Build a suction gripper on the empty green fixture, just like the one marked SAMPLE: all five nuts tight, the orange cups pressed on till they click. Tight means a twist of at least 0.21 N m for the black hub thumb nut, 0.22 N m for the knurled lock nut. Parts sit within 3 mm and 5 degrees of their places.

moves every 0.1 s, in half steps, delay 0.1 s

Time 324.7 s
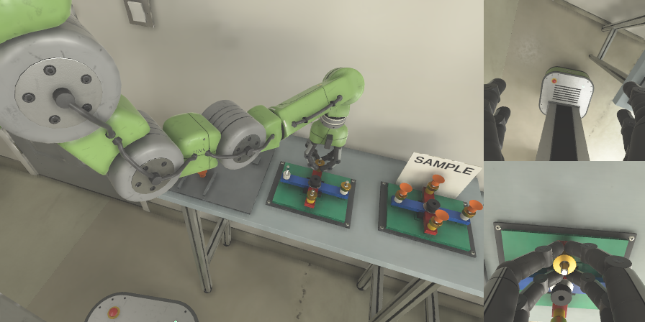C548 R554662396499600499595501469000t518492647i518508647m482509647r482491646e493593350 L391637412500600500600500501126t518574647i518426647m482426647r482574647e358597346

R498498498500616498500m500500499r500504500
R496498497500616498500t500506498i500495497m500492497r500504498
R496498497500614500500t500511496i500489494m500486494r500510494
R498498498500614500500t500513494i500485491m500481491r500514492
R498498500500616500500t500511495m500483492
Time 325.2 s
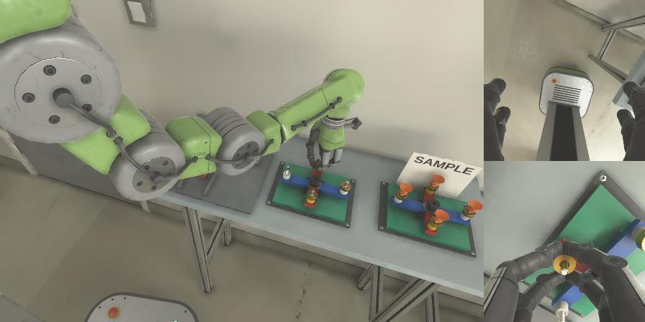C548 R554662395499600500524501403000t519495645i518503645m482506646r482494646e493596349 L391637412500600500600500501126t518574647i518426647m482426647r482574647e358597346

R498496500500616498500
R498496500500616498500
R496496499500616500500
R498496500500616500500
R498496500500616500500
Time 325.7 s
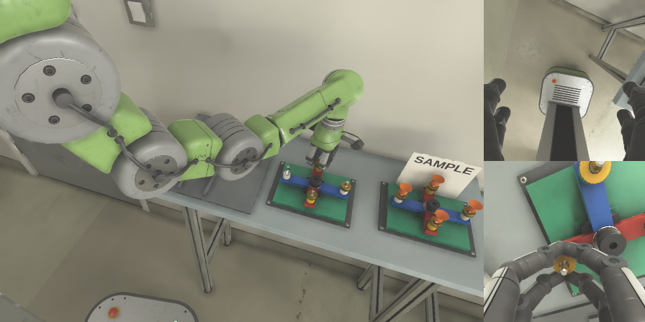C548 R554662395500600501429501429000t519495645i518503645m482506646r482495645e492599349 L391637412500600500600500501126t518574647i518426647m482426647r482574647e358597346

R498496500500614500500
R496496497500614500500
R496496497500616500500
R498498500500616500500
R498498500500614500500
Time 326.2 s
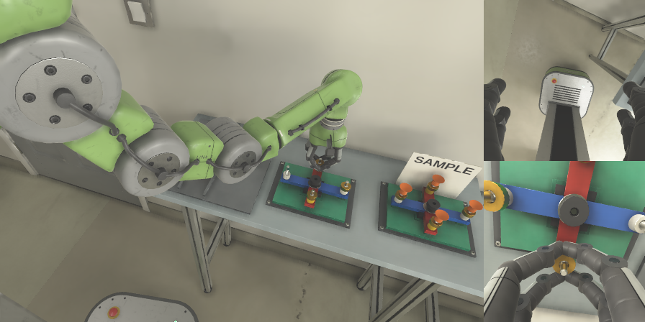C548 R554662395501600501403500524000t519495645i518503645m482506646r482494645e491601349 L391637412500600500600500501126t518574647i518426647m482426647r482574647e358597346

R498496498500614500500i500487494
R498498498500616500500
R498498500500616500500
R498498500500616500500i500487493
R498498498500614500500
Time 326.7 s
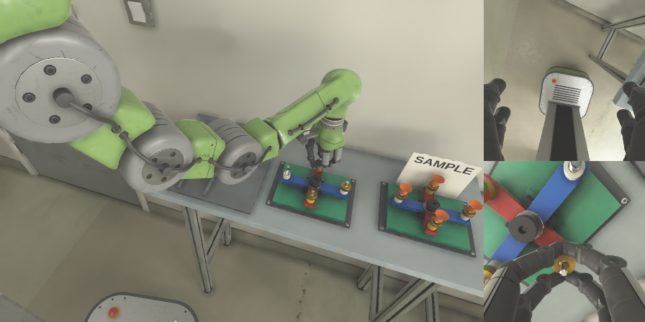C548 R554662396501600500480501598000t519495645i518503645m482506646r482494645e492603349 L391637412500600500600500501126t518574647i518426647m482426647r482574647e358597346

R498498498500614500500
R498498498500616500500
R496498497500616500500
R496498497500616500500
R496498497500616500500
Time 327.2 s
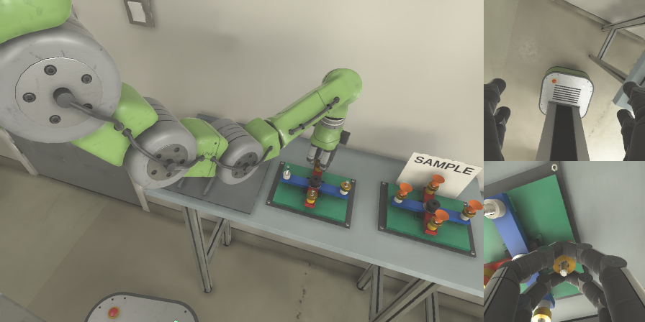C548 R554662395500600499566501575000t519495645i518502645m482506646r482495645e492603350 L391637412500600500600500501126t518574647i518426647m482426647r482574647e358597346

R498498498500616500500t500505497i500493496m500490495r500508496
R498498498500608500500t500496500i500505500m500501499r500498499
R496498499500570500500t500490501i500512501m500509500r500491501
Rt499489502i500514502m500509501r500491501
R498496498i500514502m500509501r500490501
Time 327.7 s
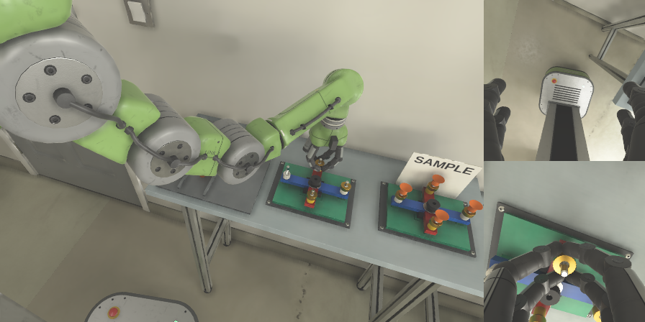C548 R554662396499600499600501503003t519489646i518508645m482509646r482490646e493603350 L391637412500600500600500501126t518574647i518426647m482426647r482574647e358597346

Rm500506501r500495501
R498498498500492498500t500499500i500502500m500502500r500499500
R496498499500456498500t500501500i500499500
R496498499500416500500t500501500i500498500m500499500r500501500
R498496498500392500500
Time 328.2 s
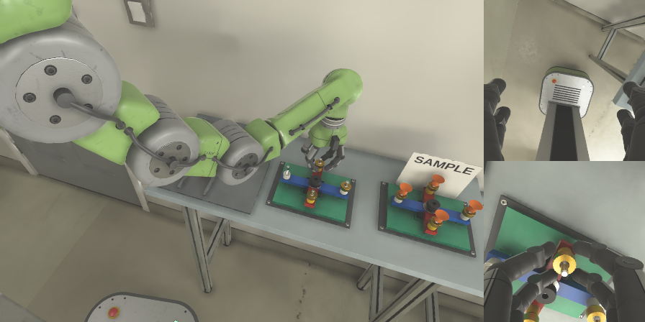C548 R554662395500600499597501523017t518484647i518517646m482516647r482484646e492604350 L391637412500600500600500501126t518574647i518426647m482426647r482574647e358597346

R498496498500388500500
R498498498500388500500i500499500
R498498500500388500500
R498498498500388500500
R496496499500388500500
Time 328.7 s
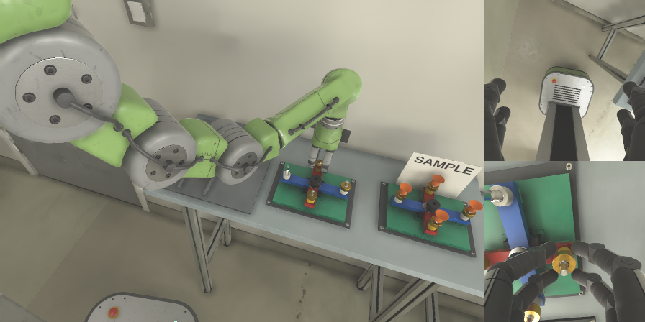C548 R554662395501600499534501594015t518485647i518516646m482516647r482484646e492603350 L391637412500600500600500501126t518574647i518426647m482426647r482574647e358597346

R496498497500388500500
R498498498500388500500
R498498498500388500500
R498496500500388500500
R496498497500388500500
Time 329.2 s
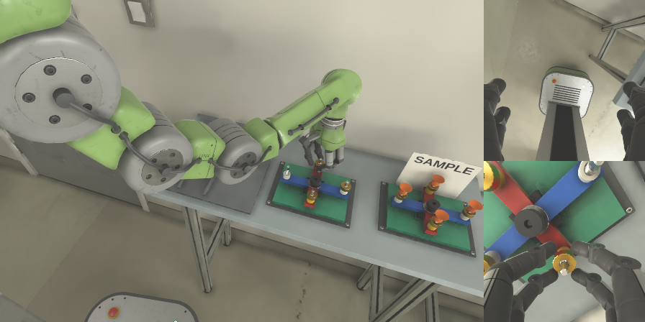C548 R554662395501600500439501580015t518485647i518515646m482516647r482484646e492602349 L391637412500600500600500501126t518574647i518426647m482426647r482574647e358597346

R498498498500388500500
R498496498500388500500
R498496498500388500500
R498498498500388500500
R496498497500388500500
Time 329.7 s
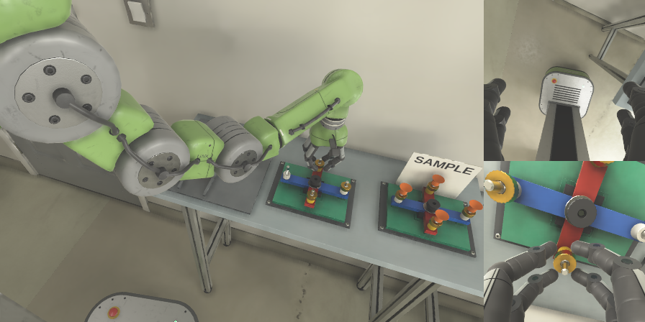C548 R554662395500600501402500482015t518485647i518515646m482516647r482484646e492600349 L391637412500600500600500501126t518574647i518426647m482426647r482574647e358597346

R498496500500388500500
R498498498502388500500
R498498498502388500500
R498498498500388498500t500503500i500498500m500497500r500502500
R498496500500388498500t500505500i500496500m500495500r500505500
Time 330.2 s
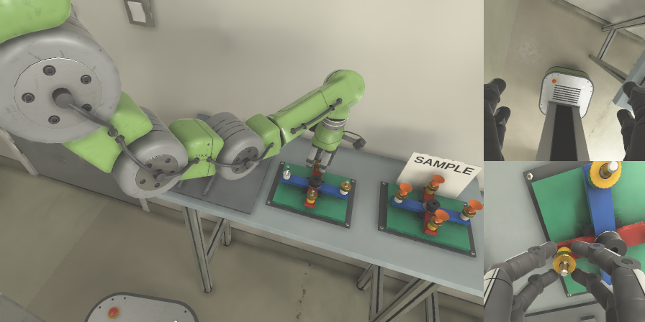C548 R555662395499600501453500412015t518485647i518515646m482515647r482484646e492599349 L391637412500600500600500501126t518574647i518426647m482426647r482574647e358597346

R496496499500388500500t500505500i500496500m500495500
R496498497500388500500t500505500i500496500m500495500r500505500
R498498498500402500500t500505500i500496500m500495500r500505500
R498496498500476500500t500501500i500496500m500495500r500505500
R498498498500558500500i500495500m500497500r500505500
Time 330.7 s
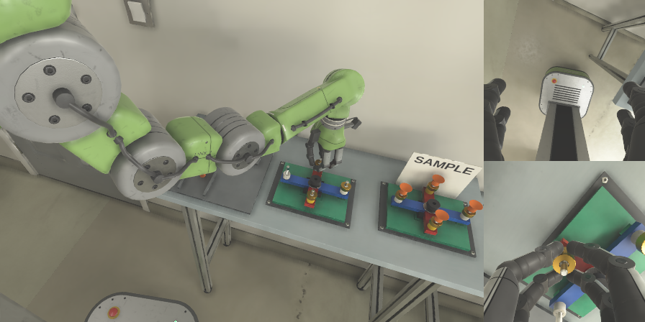C548 R554662395499600500541500409001t518493647i518510646m482509647r482490647e493596350 L391637412500600500600500501126t518574647i518426647m482426647r482574647e358597346

R498498498500604500500i500495500m500500499r500500499
R498498498500612500500t500503499i500498499m500496498r500503499
R498498500500612498500t500508496i500494496m500489495r500508496
R498496500500612498500t500512495i500488494m500484493r500514494
R498496500500612500500t500512494i500486492m500482491r500516492
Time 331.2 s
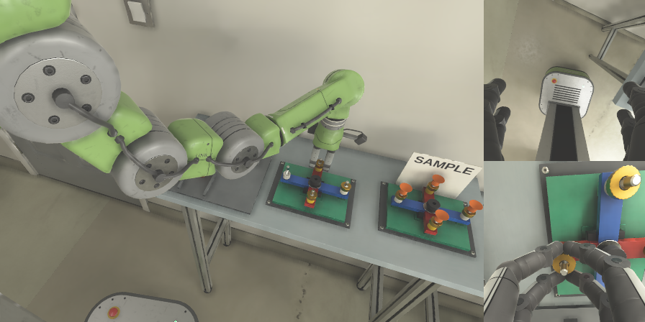C548 R554662395500600501454500411000t518493646i518506645m482507646r482494646e492598349 L391637412500600500600500501126t518574647i518426647m482426647r482574647e358597346

R498496498500614500500t500511495i500486493m500483492
R498496498500614500500
R498496498500612498500
R498496498500612500500r500513493
R498496498500612500500
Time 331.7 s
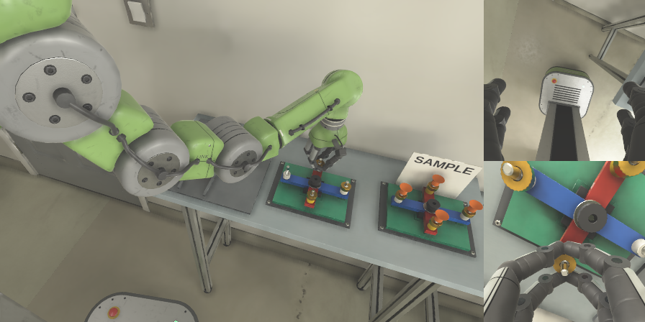C548 R554662395501600501400501501000t519494646i518505645m482505646r482497645e492601349 L391637412500600500600500501126t518574647i518426647m482426647r482574647e358597346

R498496498500612500500
R498496498500612500500
R498496498500612500500t500509496i500489495m500487493r500510495
R498496498500614500500t500507497i500491496m500489495r500508496
R498498500500614500500m500487494r500509496
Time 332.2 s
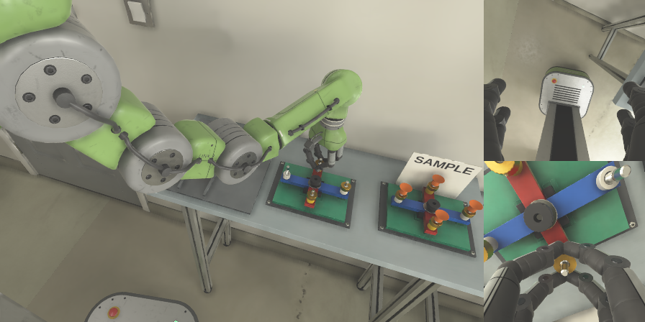C548 R554662395501600500439500579000t519494646i518505645m482507647r482497645e492602349 L391637412500600500600500501126t518574647i518426647m482426647r482574647e358597346

R498498500500612500500t500509496i500489495m500485493r500510495
R498498500500612500500t499510495i500488494m500483492r500512494
R498498498500612500500t499509496i500491496m500485493r500509496
R498496498500614498500t499511495i500491495m500483492r500510495
R498496498500614500500i500491495m500481491r500510495
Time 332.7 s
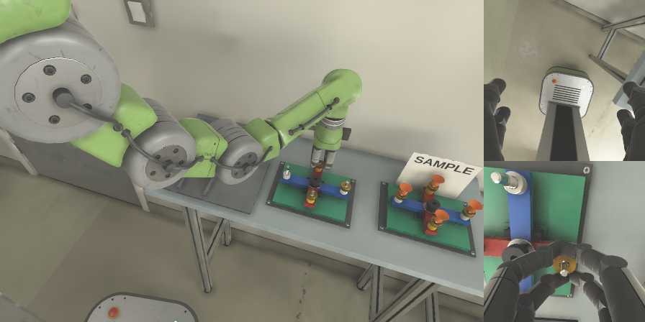C548 R554662395500600499533501594000t519493647i518502644m482508647r482500644e492603350 L391637412500600500600500501126t518574647i518426647m482426647r482574647e358597346

R498498498500614500500i500491495m500480490
R498496498500612500500t500512494
R498496498500612500500t500513494i500492496r500509495
R496498497500606500500
R498498498500570498500
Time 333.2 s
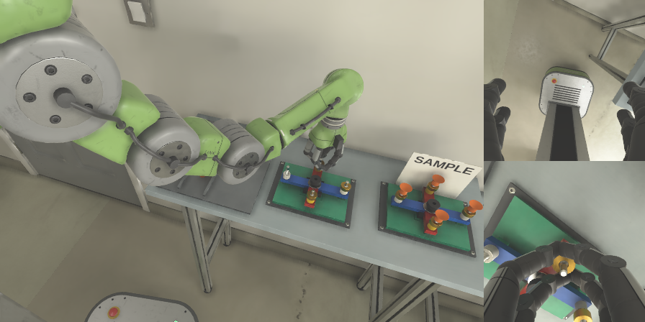C548 R555662395499600499597501524000t519492647i518499643m482510648r482501643e493603350 L391637412500600500600500501126t518574647i518426647m482426647r482574647e358597346

R496498497500530500500
R494498497500506500500
hold
hold
R496498499500490500500
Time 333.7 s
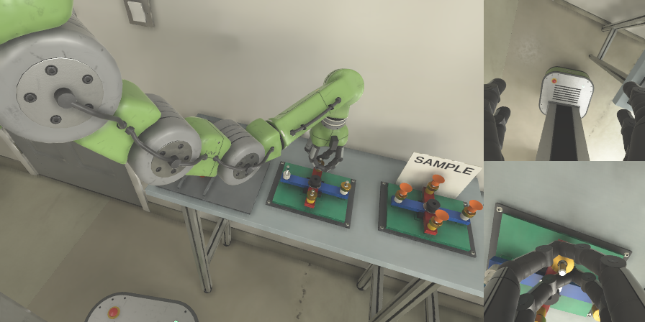C548 R555662395499600499600501503000t519492647i518500643m482510648r482502643e493604350 L391637412500600500600500501126t518574647i518426647m482426647r482574647e358597346

R496498499500480500500t500508495i500498498m500485492r500501498
R494498497500472500500t500497498i500510502m500499497r500489502
R494498497500464500500t500490499i500518503m500509498r500480503
R496496497500434500500t499490500i500520504m500510499r500480504
R496494499500404500500t499492500i500519503r500479504
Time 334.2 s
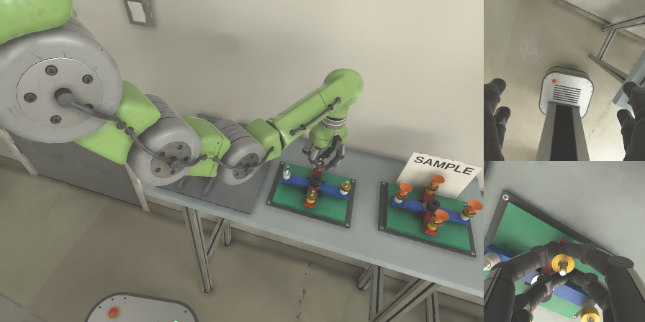C548 R555662395499600499596501527009t519486646i518510645m482514646r482491644e493603350 L391637412500600500600500501126t518574647i518426647m482426647r482574647e358597346

R498492500500388500500i500509501r500491501
R498492498500384500500t500499500i500502500r500498500
R498492498500384500500i500498500
R498494498500384500500r500502500
R498492500500384500500
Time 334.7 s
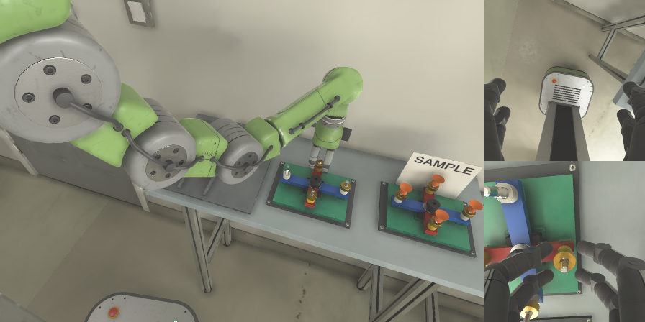C548 R555661395501600499520501598025t518480647i518521646m482520647r482479646e492603350 L391637412500600500600500501126t518574647i518426647m482426647r482574647e358597346

R498494498500390500500i500499500
R510494502500430500500
R521496506500472500500
R521496506
R513498504
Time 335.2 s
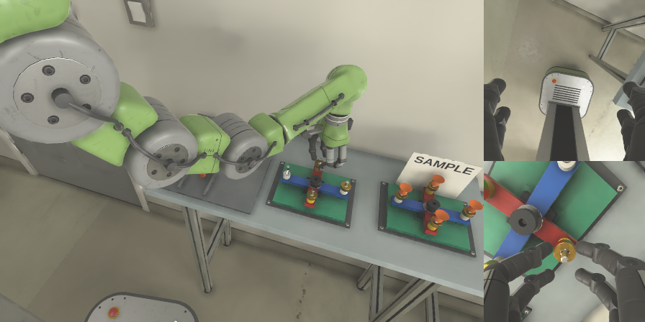C548 R558660396500600499468501595024t518480647i518520646m482520647r482480646e495599351 L391637412500600500600500501126t518574647i518426647m482426647r482574647e358597346

hold
hold
hold
hold
R496498497t500503500i500497500m500497500r500502500
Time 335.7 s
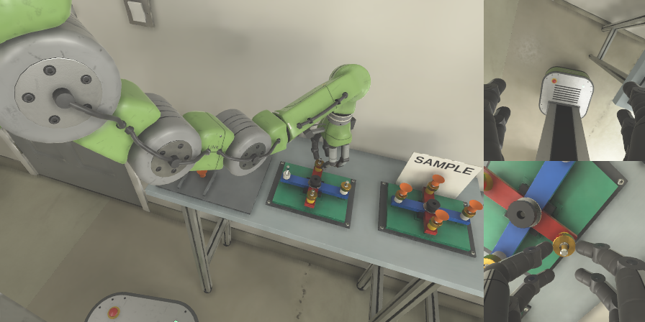C548 R559660397501600499468501595024t518480647i518520646m482520647r482480646e496599352 L391637412500600500600500501126t518574647i518426647m482426647r482574647e358597346

Rt500505500i500495500m500495500r500504500
Rt500503500i500499500r500504500
R496498499t500500499i500501500m500495500r500504500
Rm500495500r500504500
Rm500495500r500504500
Rm500495500r500505500
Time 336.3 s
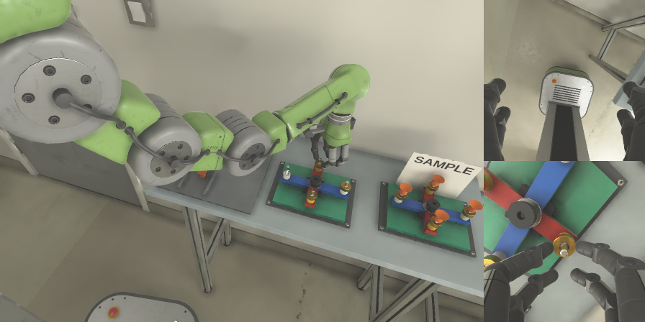C548 R559660397501600499468501595024t518480647i518521647m482513647r482486646e496599352 L391637412500600500600500501126t518574647i518426647m482426647r482574647e358597346

Rt501500500m500495500r500505500
Rm500495500r500505500
Rm500495500r500505500
Rt499500500m500496500r500505500
Rt499506498i500491497m500492496r500508497
